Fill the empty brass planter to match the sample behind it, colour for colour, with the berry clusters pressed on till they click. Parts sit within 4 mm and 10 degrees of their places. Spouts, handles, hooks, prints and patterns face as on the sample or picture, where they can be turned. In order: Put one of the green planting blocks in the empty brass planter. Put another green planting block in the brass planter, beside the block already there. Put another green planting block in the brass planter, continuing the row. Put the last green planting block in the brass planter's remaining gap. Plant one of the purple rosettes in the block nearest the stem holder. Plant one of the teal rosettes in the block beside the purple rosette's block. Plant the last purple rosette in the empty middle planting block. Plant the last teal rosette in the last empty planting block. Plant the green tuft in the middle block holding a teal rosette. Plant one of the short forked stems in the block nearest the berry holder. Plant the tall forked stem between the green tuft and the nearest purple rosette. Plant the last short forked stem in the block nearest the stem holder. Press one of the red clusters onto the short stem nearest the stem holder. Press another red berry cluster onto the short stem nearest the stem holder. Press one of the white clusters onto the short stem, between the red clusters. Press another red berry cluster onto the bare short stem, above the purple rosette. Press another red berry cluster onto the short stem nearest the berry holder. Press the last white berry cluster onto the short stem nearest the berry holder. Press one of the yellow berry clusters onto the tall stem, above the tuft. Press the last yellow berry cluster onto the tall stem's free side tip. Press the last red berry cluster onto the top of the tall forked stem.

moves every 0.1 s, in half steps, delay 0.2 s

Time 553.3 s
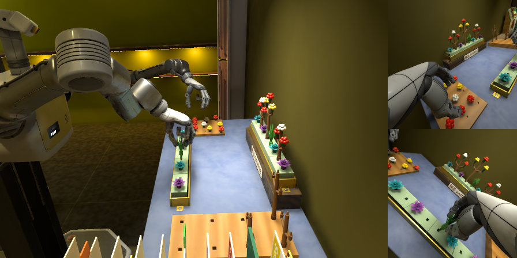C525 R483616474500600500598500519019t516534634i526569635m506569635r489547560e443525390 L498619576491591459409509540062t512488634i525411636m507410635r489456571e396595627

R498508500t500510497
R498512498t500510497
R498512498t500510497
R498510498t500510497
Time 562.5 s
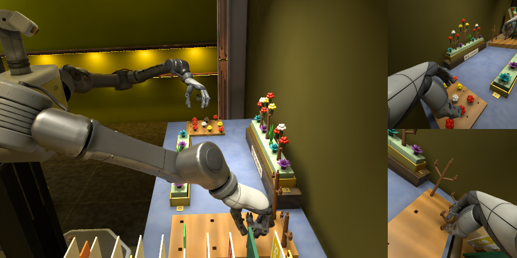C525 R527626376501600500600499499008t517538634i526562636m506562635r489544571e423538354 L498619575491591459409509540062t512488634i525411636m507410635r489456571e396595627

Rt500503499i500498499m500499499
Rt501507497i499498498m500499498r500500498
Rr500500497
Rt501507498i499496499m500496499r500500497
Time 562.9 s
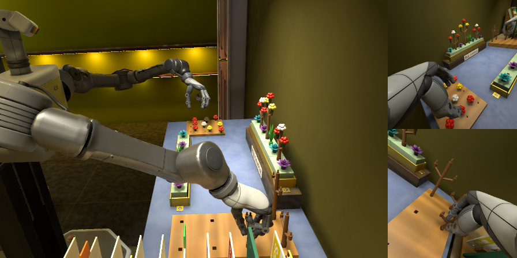C525 R527626376501600500600499499005t517539635i526560636m507561635r489544571e423538354 L498619575491591459409509540062t512488634i525411636m507410635r489456571e396595627

Rr500500497
hold
Rr500501497
R498498500
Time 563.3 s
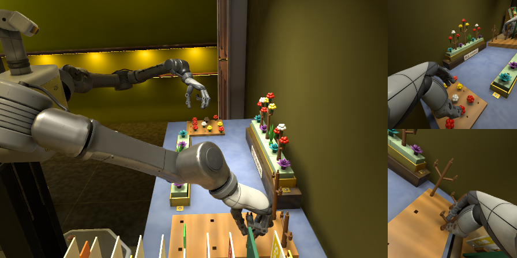C525 R527626376501600500600499499005t517539634i526560636m507560635r489544567e423538354 L498619575491591459409509540062t512488634i525411636m507410635r489456571e396595627

R498492500
R498482500
R498470500
R496460502
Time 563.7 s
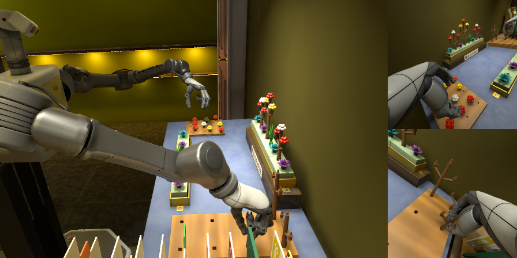C525 R528624376501600500600499499005t517539634i526560636m507560635r489545565e423537354 L498619575491591459409509540062t512488634i525411636m507410635r489456571e396595627

R492458510
R488460524e498476508
R482464548e500476510
R476468574e502480512
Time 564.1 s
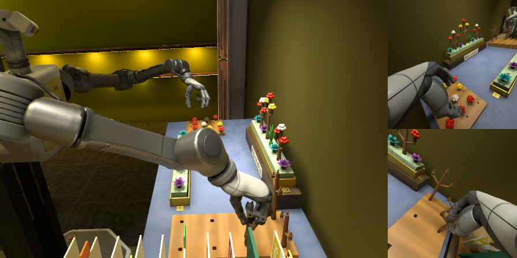C525 R526617378501600500600499499005t517539634i526560636m507560636r489545565e421533354 L498619575491591459409509540062t512488634i525411636m507410635r489456571e396595627

R470470590e504484512
R466472596500500500500e508482516
R466470598e512480520
R464472600500500500500e516482524
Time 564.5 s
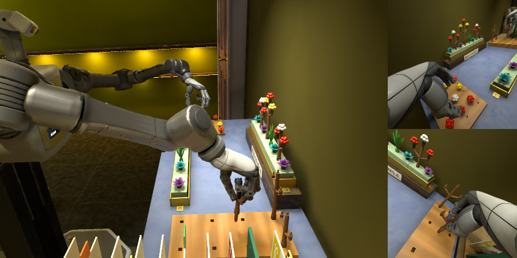C525 R521610396501600500600499499005t517539634i526560636m507560636r489545565e420528356 L498619575491591459409509540062t512488634i525411636m507410635r489456571e396595627

R466472600e520482528
R466474598e522480534
R466476598502500498500e524478538
R466476600
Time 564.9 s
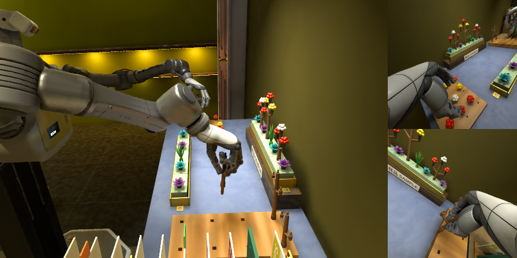C525 R514605417502600499600498499005t517539634i526560636m507560636r489545565e423524361 L498619576491591459409509540062t512488634i525411636m507410635r489456571e396595627

R466476600
R466480598
R466480600e532478560
R464482600e532476566
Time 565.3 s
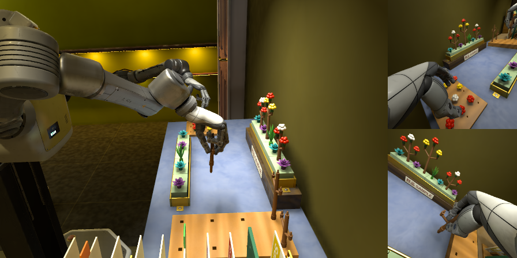C525 R507600438503600500600497499005t517539634i526560636m507560636r489545565e429520370 L498619576491591459409509540062t512488634i525411636m507410635r489456571e396595627

R464484600500498498500e532478568
R464486600e532482570
R466490600e532486576
R466494600e532490582
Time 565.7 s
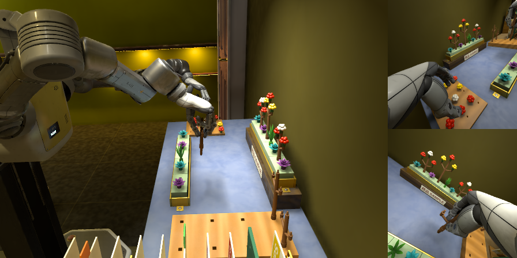C525 R500597460504600500600496499005t517539634i526560636m507560636r489545565e435515384 L498619576491591459409509540062t512488634i525411636m507410635r489456571e396595627

R466498600e530492586
R464502600e526494590
R464508600502500498500e526500592
R466516598e524508592
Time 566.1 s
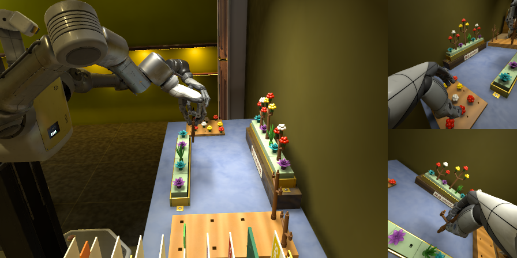C525 R493597481504600500600496499005t517539634i526560636m507560636r489545565e440512402 L498619576491591459409509540062t512488634i525411636m507410635r489456571e396595627

R466524594
R468534588
R472542576500500498500
R478544562
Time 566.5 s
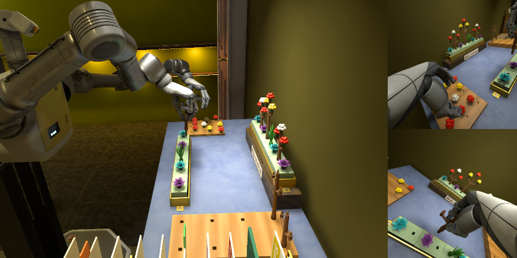C525 R487602502504600500600496499005t517539634i526560636m507560636r489545565e445515420 L498619576491591459409509540062t512488634i525411636m507410635r489456571e397595627

R484542544e514530554
R490536526e510524538
R492528512
R494518504
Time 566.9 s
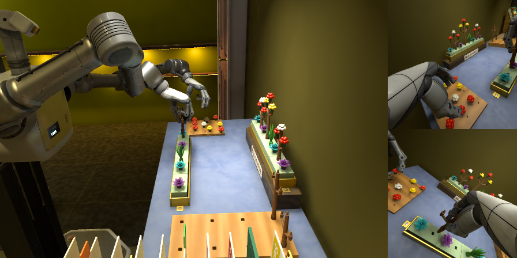C525 R483611512505600500600495499005t517539634i526560636m507560636r489545565e448520432 L498619576491591459409509540062t512488634i525411636m507410635r489456571e397595626

R498510500
hold
hold
hold
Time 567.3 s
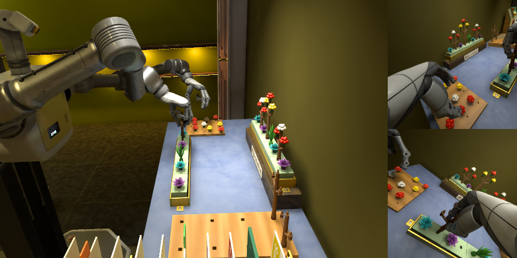C525 R483614513505600500600495499005t517539634i526560636m507560636r489545565e448522434 L498619576491591459409509540062t512488634i525411636m507410635r489456571e396595626

R498498496
R498498496500502498500
R500500496500504498500
R500500498500504500500
R500500496500504500500
